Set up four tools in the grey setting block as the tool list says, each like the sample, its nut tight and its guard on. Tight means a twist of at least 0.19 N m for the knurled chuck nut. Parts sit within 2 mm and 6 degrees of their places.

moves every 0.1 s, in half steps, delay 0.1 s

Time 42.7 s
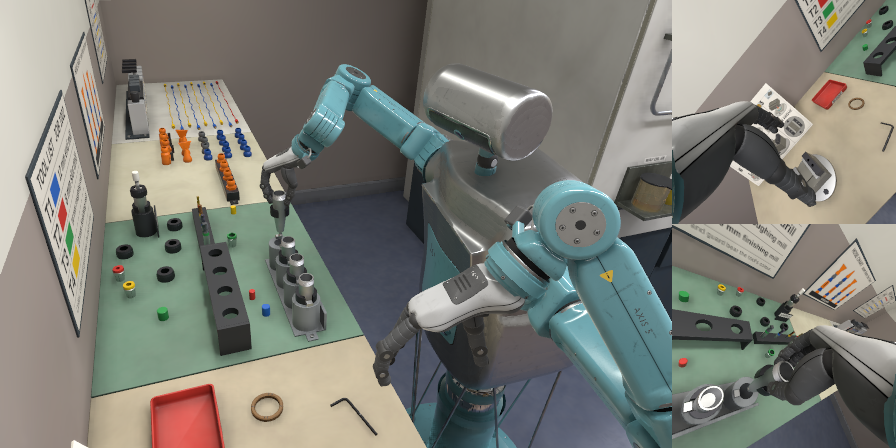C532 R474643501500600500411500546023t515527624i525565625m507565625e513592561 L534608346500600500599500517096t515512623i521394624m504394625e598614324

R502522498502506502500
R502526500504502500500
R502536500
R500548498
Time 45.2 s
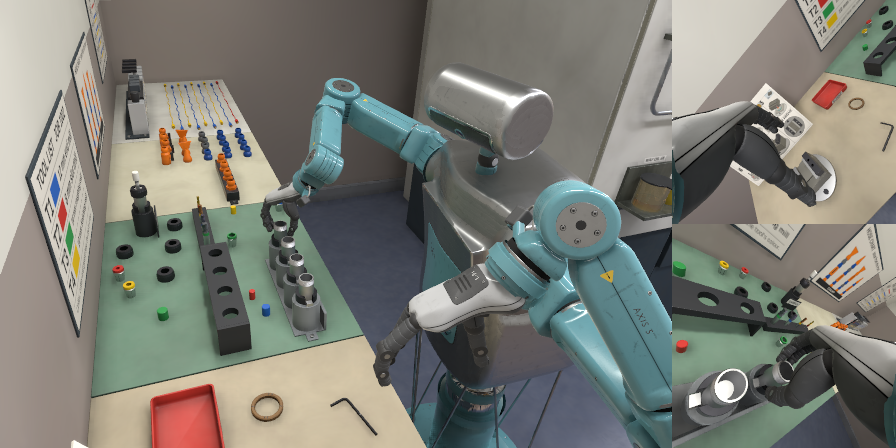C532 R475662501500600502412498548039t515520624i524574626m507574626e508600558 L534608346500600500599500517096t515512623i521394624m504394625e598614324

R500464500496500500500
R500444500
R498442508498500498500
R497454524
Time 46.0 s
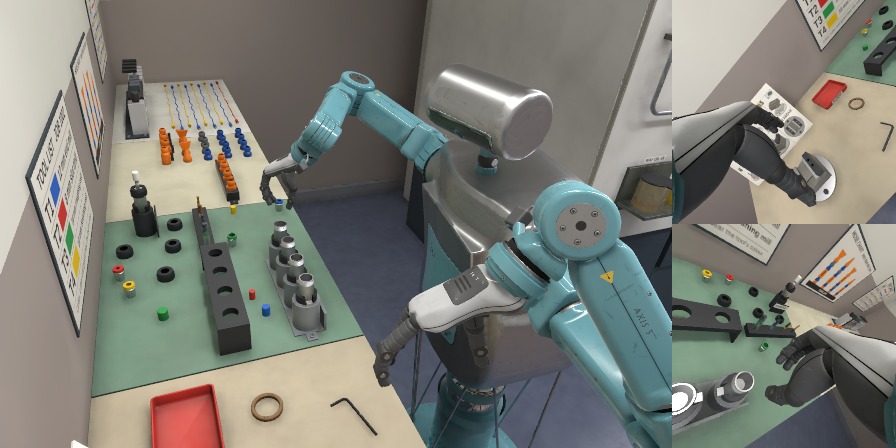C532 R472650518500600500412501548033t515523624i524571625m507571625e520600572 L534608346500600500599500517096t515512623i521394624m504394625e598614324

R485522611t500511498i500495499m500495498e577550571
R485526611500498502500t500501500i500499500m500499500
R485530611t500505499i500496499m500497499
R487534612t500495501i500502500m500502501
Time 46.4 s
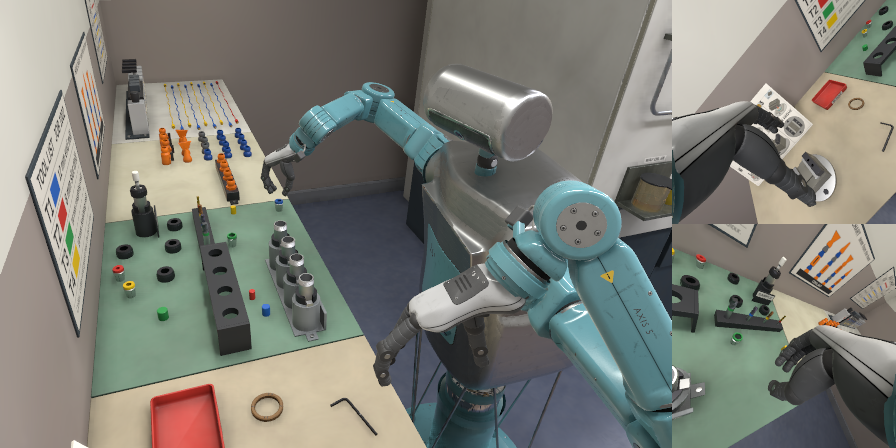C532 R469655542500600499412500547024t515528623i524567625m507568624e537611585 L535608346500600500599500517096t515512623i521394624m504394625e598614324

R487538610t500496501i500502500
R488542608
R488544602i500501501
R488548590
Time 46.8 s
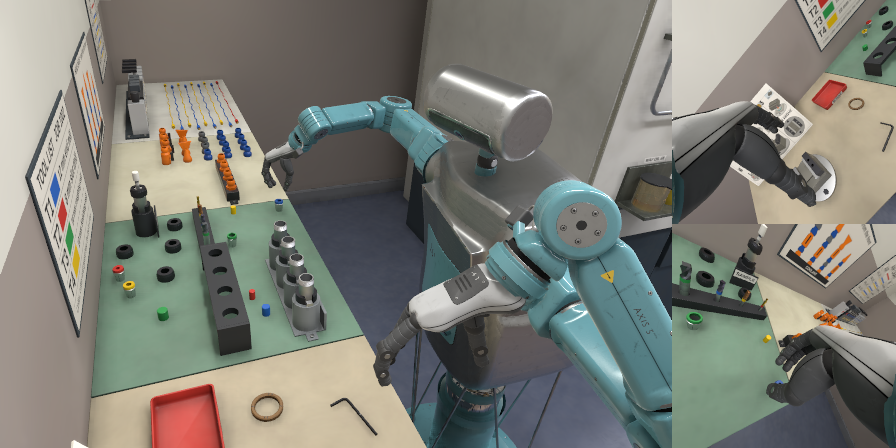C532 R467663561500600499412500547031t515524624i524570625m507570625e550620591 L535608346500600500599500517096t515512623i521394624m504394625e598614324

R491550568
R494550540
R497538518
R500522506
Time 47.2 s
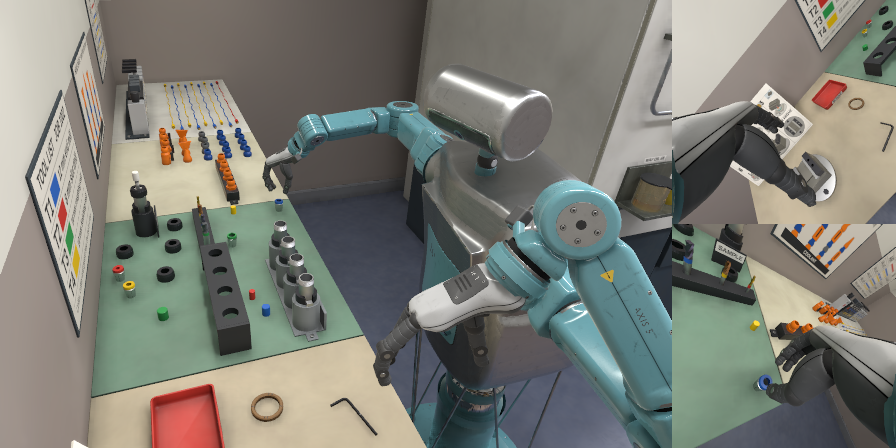C532 R465673571500600500412500547031t515524624i524570626m507570625e554622591 L534608346500600500599500517096t515512623i521394624m504394625e598614324

R500510502
hold
hold
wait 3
R500508498
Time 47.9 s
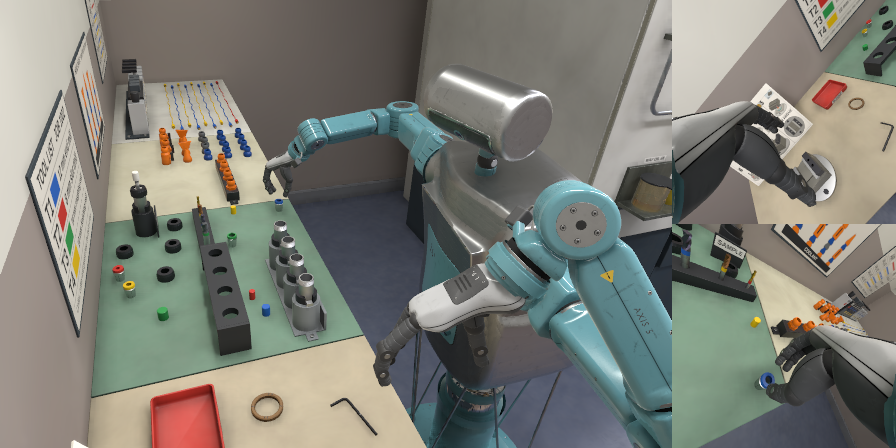C532 R465674571500600500412500547031t515524624i524570626m507570625e554622591 L535608346500600500599500517096t515512623i521394624m504394625e598614324

R500520498
R500530498
R500534500t500503500i500496499m500498500
R500526500t500505500i500495499m500496500
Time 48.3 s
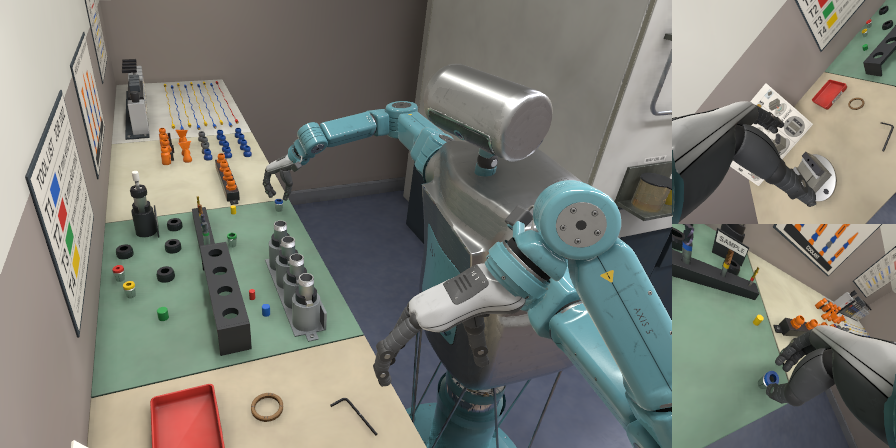C532 R465679571500600500412500547031t515524624i524570626m507570625e554622591 L534608346500600500599500517096t515512623i521394624m504394625e598614324

R500514500i500496500m500496500
R500506500t500501500i500500501m499500500
Rt500507498i500497499m500497499
Rt501513496i499493498m500494498
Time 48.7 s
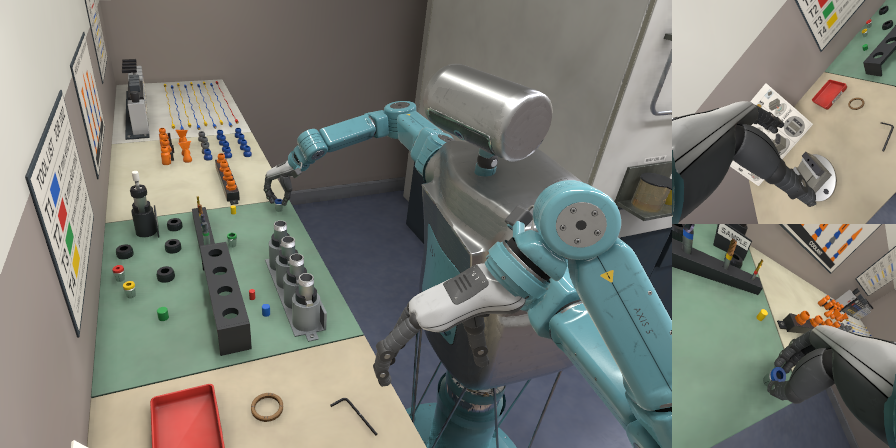C532 R465682571500600500412500547023t515528624i524566626m506567625e553622591 L535608346500600500599500517096t515512623i521394624m504394625e598614324

Rt501511497i499494498
R500500500t501514496i499493498m500493498
Ri499493498
Rt501515496i499492498
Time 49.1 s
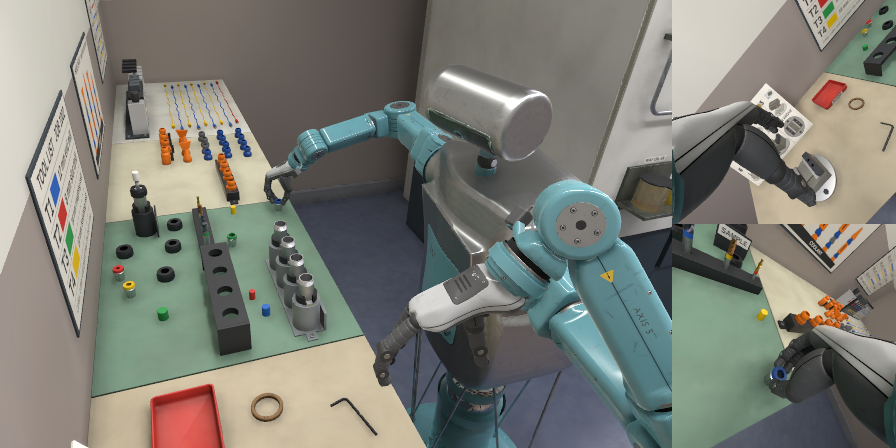C532 R465682571500600500412500547017t515532623i524564625m507565624e553622591 L535608346500600500599500517096t515512623i521394624m504394625e598614324

Rm499492497
Rt501516495i499491498
Rm499491497
Rt502517494i498491497
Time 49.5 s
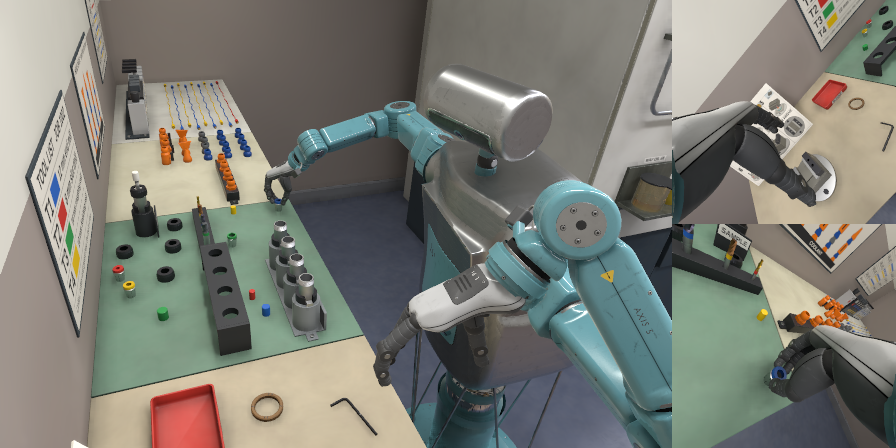C532 R465682571500600500412500547016t515532624i524563625m506564624e553622591 L535608346500600500599500517096t515512623i521394624m504394625e598614324

R500494500t502518494i498491497
R500484500
R500466494
R503446484
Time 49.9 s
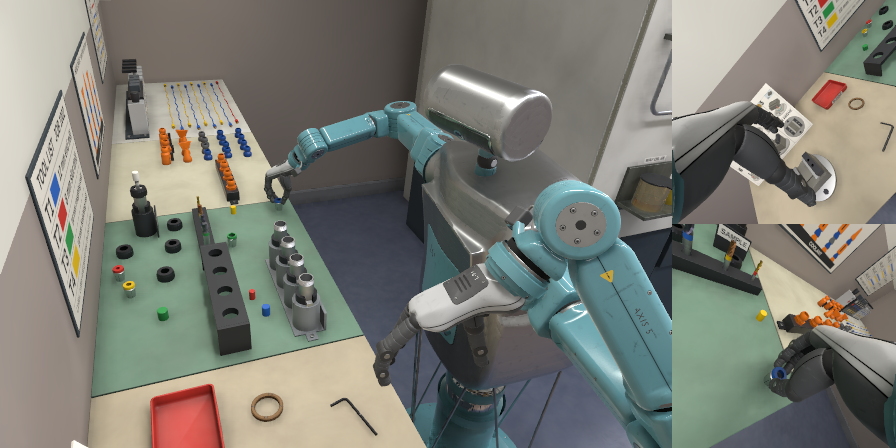C532 R465679571500600500412500547016t515532624i524563625m505564625e554622591 L534608346500600500599500517096t515512623i521394624m504394625e598614324

R509432464
R515428439
R517434419
R520440407
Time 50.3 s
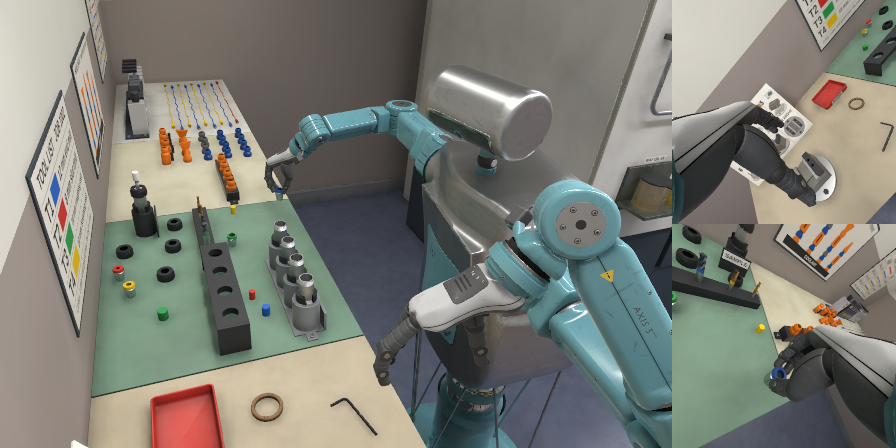C532 R468666562499600500412499547016t515532624i524563625m505564625e551620591 L535608346500600500599500517096t515512623i521394624m504394625e598614324

R522448403
R522454399e439456477 Le500500502
R522460397e433446469 Le500500502
R522462395e430440461
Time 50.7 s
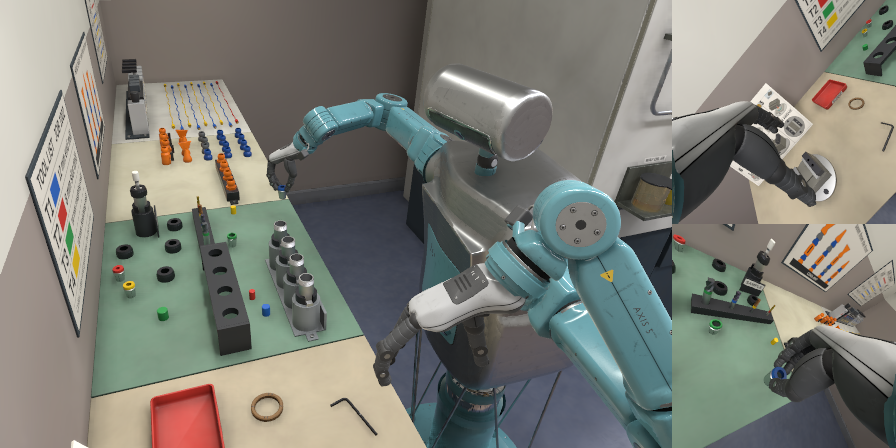C532 R472655541499600500412499547016t515532624i524563625m505564625e538612586 L534608346500600500599500517096t515512623i521394624m504394625e598614324

R524466395500500498500
R524468393
R524472393
R522474393e431440423
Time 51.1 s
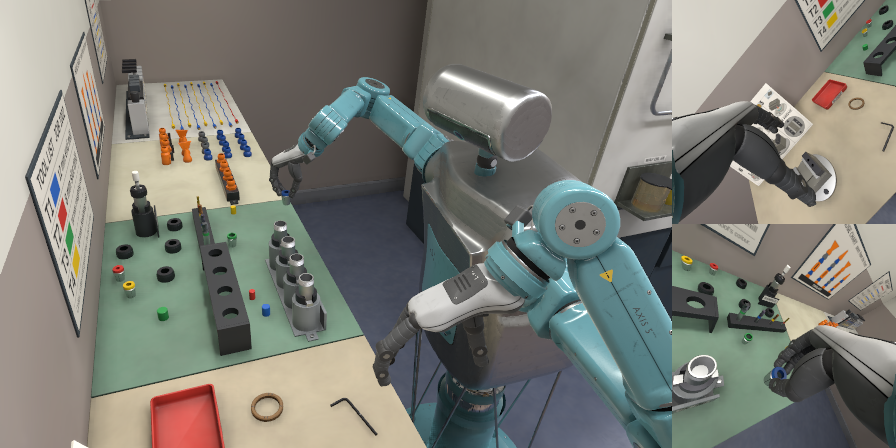C532 R478647516500600500412499547016t515532624i524563625m505564625e523600574 L535608346500600500599500517096t515512623i521394624m504394625e598614324

R522476393e438440413
R524478393t501518494e442446402
R525480391e450450398
R525482391e466440391
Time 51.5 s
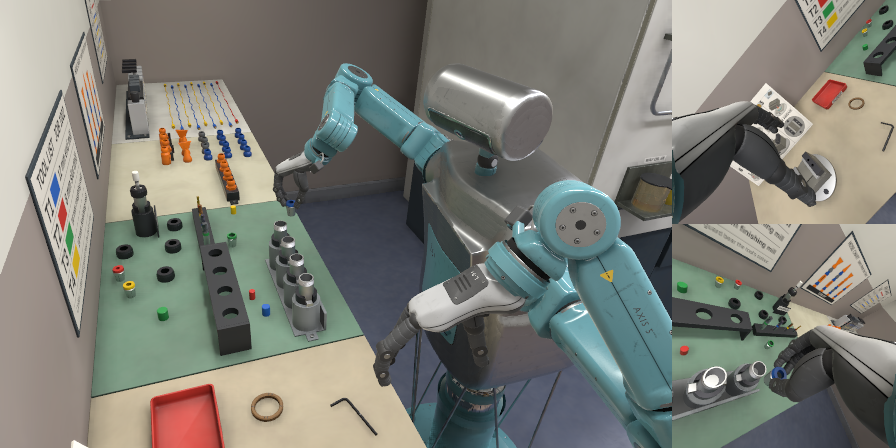C532 R482643496500600500412500547016t515533624i524563625m505564625e510588554 L534608346500600500599500517096t515512623i521394624m504394625e598614324

R525484391e477444387
R525486391e481460387
R527492389e491464386
R525496391e505462384
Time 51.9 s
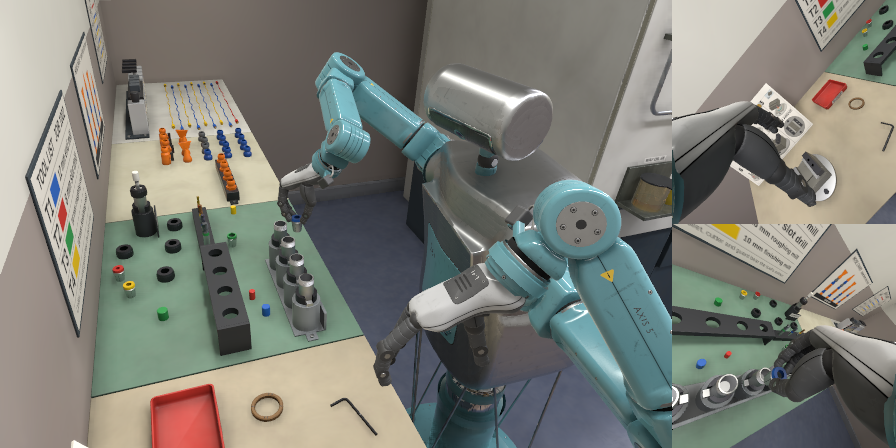C532 R488640470500600500412500547016t515533624i524563625m505564625e506578529 L534608346500600500599500517096t515512623i521394624m504394625e598614324

R524502397e506476392
R522510407e502498402
R517522429e499510426
R510530456
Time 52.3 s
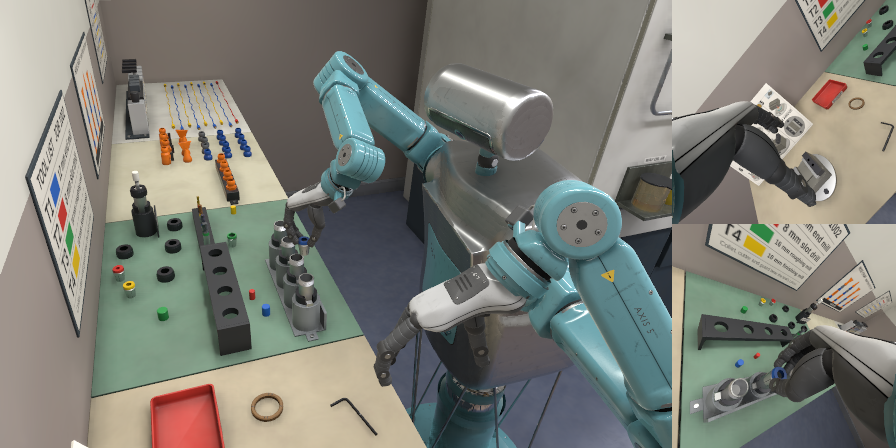C532 R492642452500600500412500547016t515533624i524563625m505564625e507576509 L535608346500600500599500517096t515512623i521394624m504394625e598614324

R505528478
R500518492
R500508498
hold
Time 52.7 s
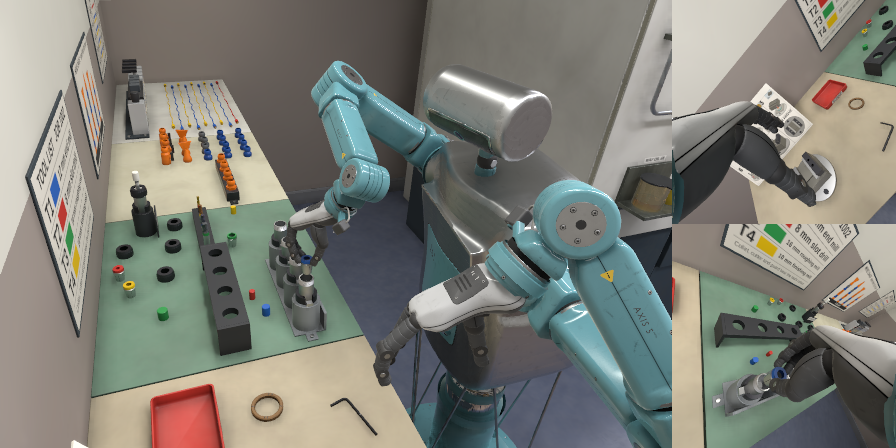C532 R493647448500600500412500547016t515533624i524563625m505564625e506578505 L534608346500600500599500517096t515512623i521394624m504394625e598614324

R500500502
hold
hold
R500500500
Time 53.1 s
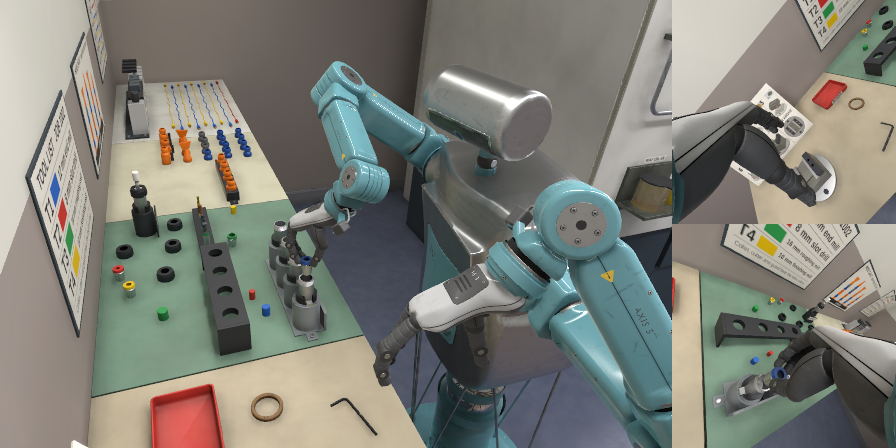C532 R493647448500600500412500547016t515533624i524563625m505564625e506578505 L534608346500600500599500517096t515512623i521394624m504394625e598614324

hold
Rt500517494m501491496
hold
R500502500
R498510500
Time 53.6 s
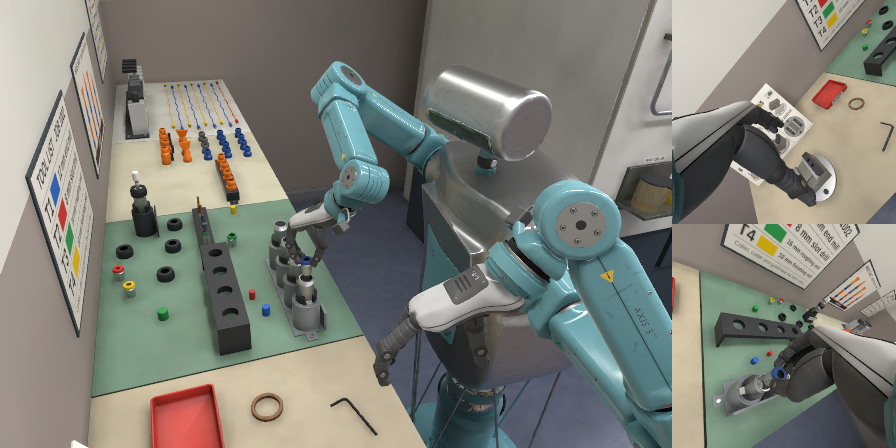C532 R493647448500600500412500547016t514532624i524563625m507564625e506578505 L534608346500600500599500517096t515512623i521394624m504394625e598614324

R498520502
R500526502
R502528500
R500526498
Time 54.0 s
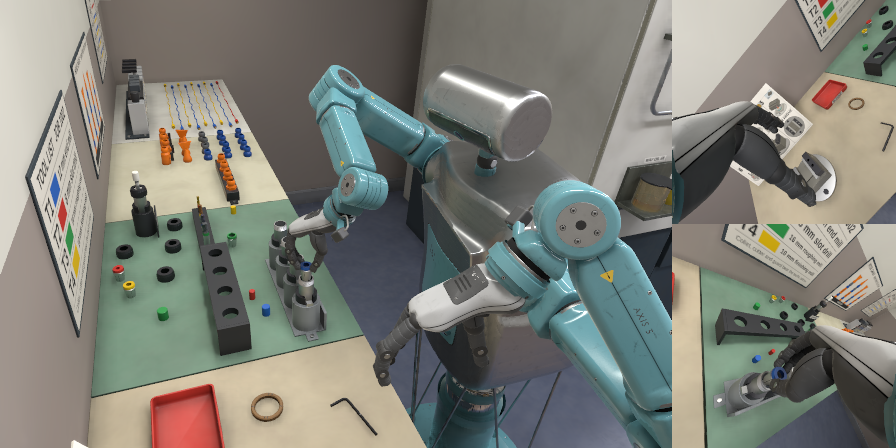C532 R493652448500600500412500547016t514532624i524563625m507564625e505580504 L534608346500600500599500517096t515512623i521394624m504394625e598614324

R500524498
R500520500
R500512500
R500504500t502518494m499490496
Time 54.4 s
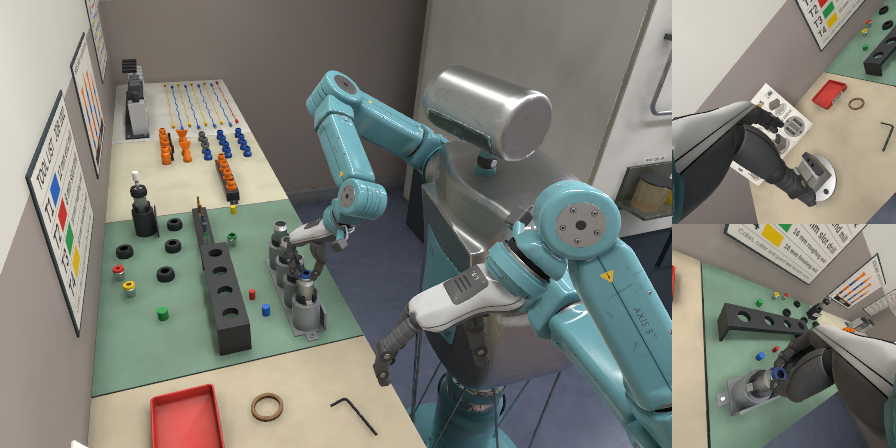C532 R493656448500600500412500547016t514532624i524563625m507564624e504582503 L535608346500600500599500517096t515512623i521394624m504394625e598614324

hold
hold
Rt501509498i499496499m500495499
Rt500499500i500500501m501500500
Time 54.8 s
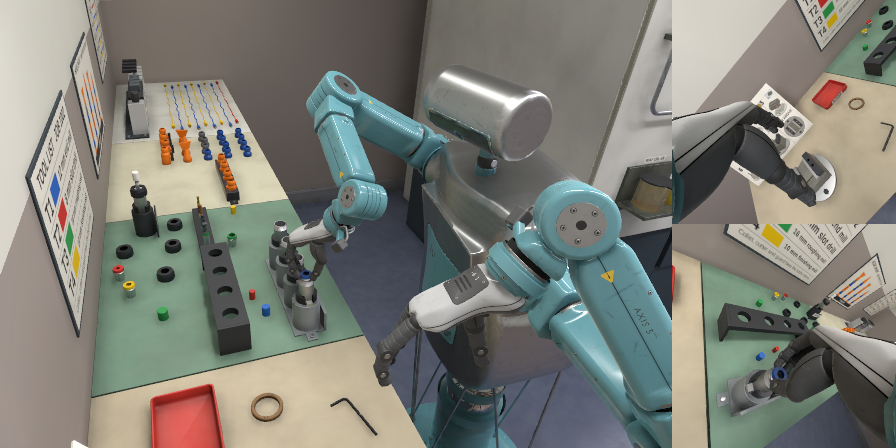C532 R493656448500600500412500547017t514532624i524563625m506564624e504582503 L535608346500600500599500517096t515512623i521394624m504394625e598614324

Ri500501500m500501500
Rt500499499i500502499m500502500
Rt500499499i500502499m500503500
Rt500498500i500503500m500504501
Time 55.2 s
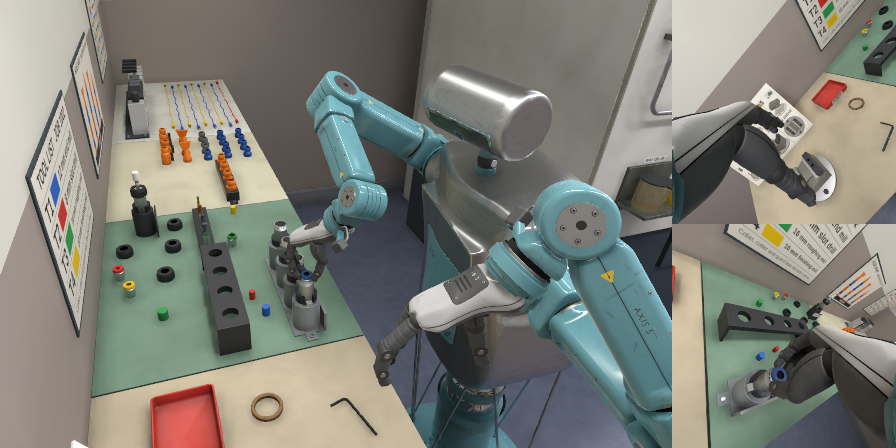C532 R493656448500600500412500547021t514529623i524565625m506566624e504582503 L535608346500600500599500517096t515512623i521394624m504394625e598614324

Rt500497500i500503500m500506501
R500500500t500498500
Rm501506501
Rt500499500i500501500m500502500
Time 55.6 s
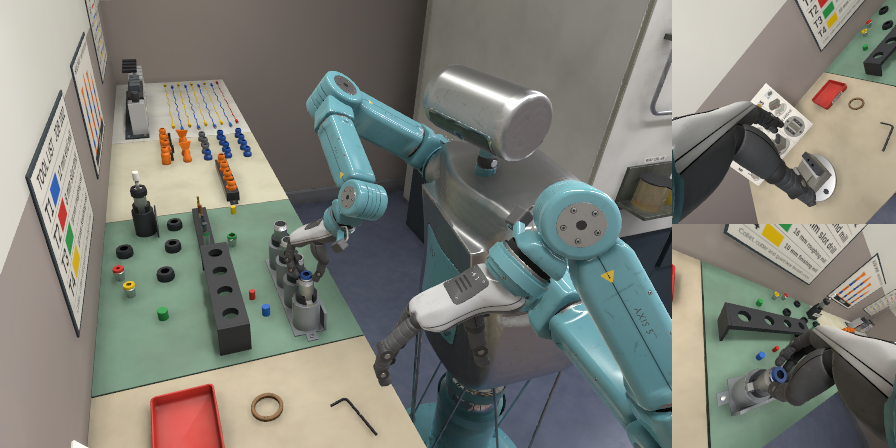C532 R493656448500600500412500547028t514527623i524568625m507572625e504582503 L534608346500600500599500517096t515512623i521394624m504394625e598614324

R500494502t501498501i500501501m500499501
R498484504i500502501
R492474512t501498501
R481466525500498500500
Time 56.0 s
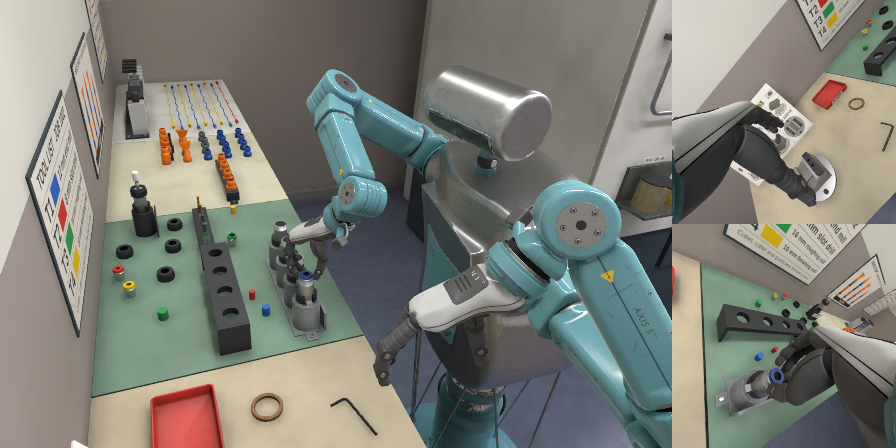C532 R492653449500600500412500547030t515525624i524569626m507570626e504581505 L535608346500600500599500517096t515512623i521394624m504394625e598614324

R466466547
R451472566500498500500e501488580
R441484580500496500500e502494590
R436496585
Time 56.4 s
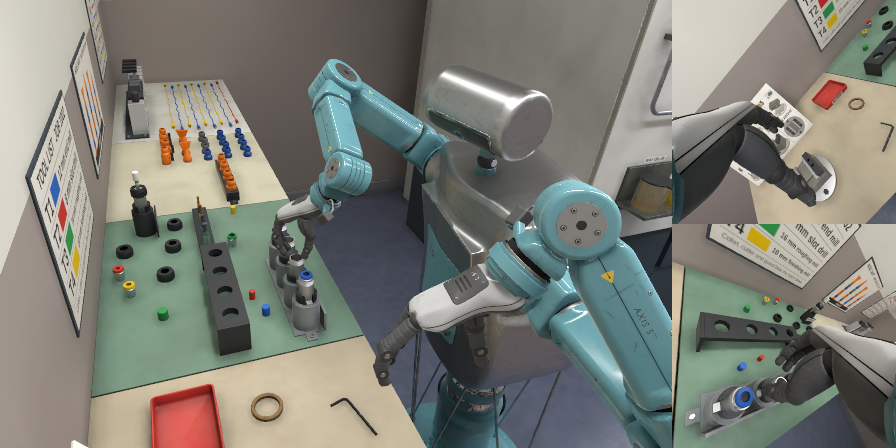C532 R483647462500600500411500545031t515524625i524570626m507570626e504579521 L534608346500600500599500517096t515512623i521394624m504394625e598614324

R436504587500496500500
R436510587
R436514587500498500500
R436518587502496500500e515524577
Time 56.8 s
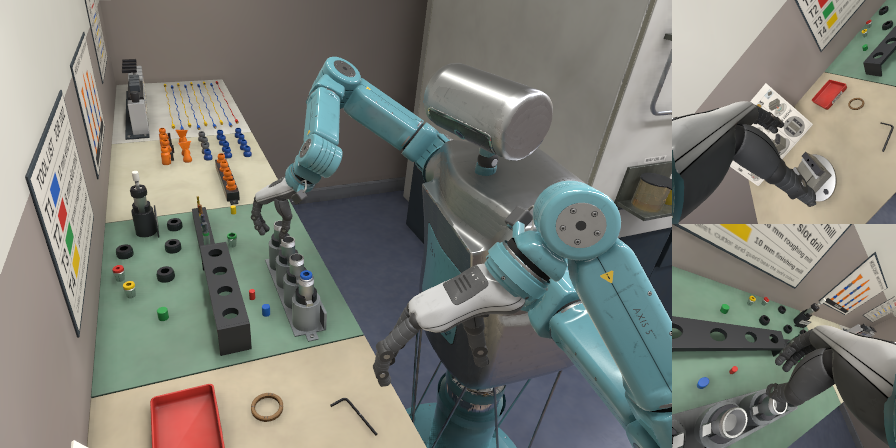C532 R468649482501600499409501542031t515524625i524570626m507570626e505584540 L534608346500600500599500517096t515512623i521394624m504394625e598614324

R436522585e517526573
R439524584500498502500e517530567
R439530584500498502500e517534563
R439532584500496502500e516536553
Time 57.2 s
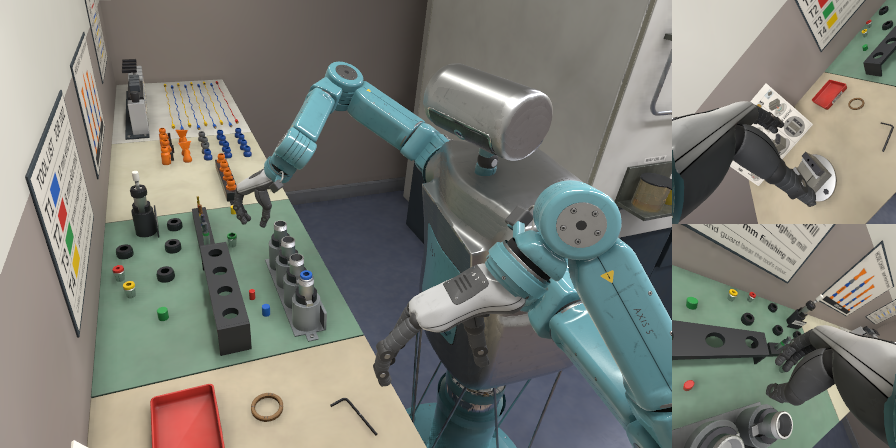C532 R456654498500600500409500541031t515524625i524570626m507570626e509590554 L535608346500600500599500517096t515512623i521394624m504394625e598614324

R441538584e516534547
R441542582500498500500
R445546574500496500500
R453550562
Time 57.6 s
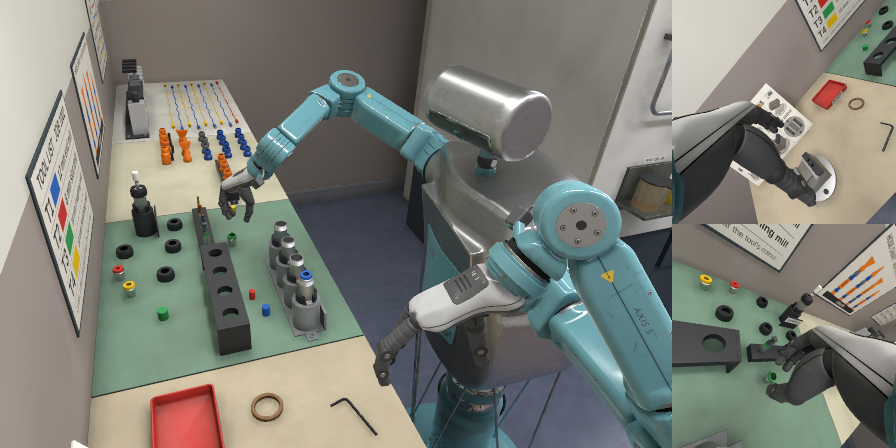C532 R444663515501600500408501538031t515524625i524570626m507570626e511598562 L535608346500600500599500517096t515512623i521394624m504394625e598614324

R468552545e499542520
R483550525
R492540510500500502500
R498522502
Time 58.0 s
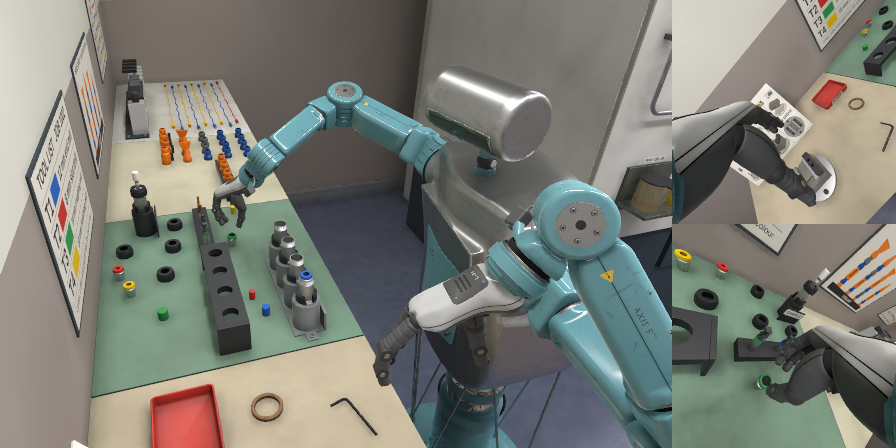C532 R439673521500600500407501538031t515524625i524570626m507570626e511605564 L534608346500600500599500517096t515512623i521394624m504394625e598614324

R500510500
hold
hold
hold
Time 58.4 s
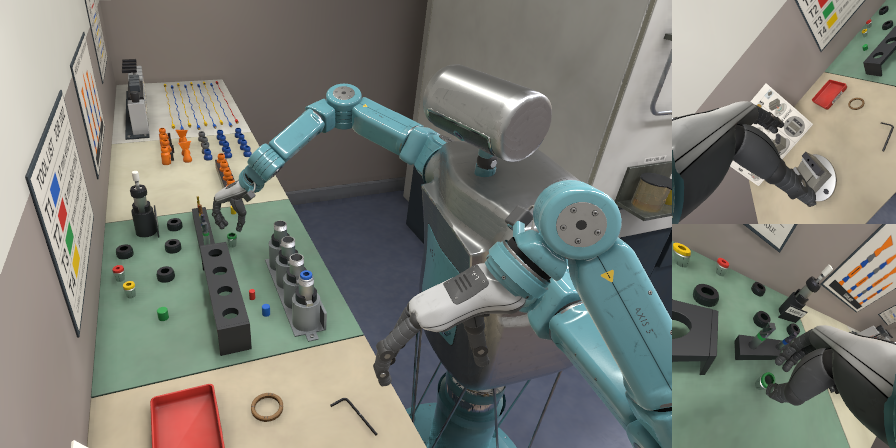C532 R439674521500600500407500538031t515524625i524570626m507570626e511606564 L535608346500600500599500517096t515512623i521394624m504394625e598614324

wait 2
R500508500
R500520500
R500530500
R500534500t500504500i500497500m500497500
R500526500t500504499i500498499m500498499
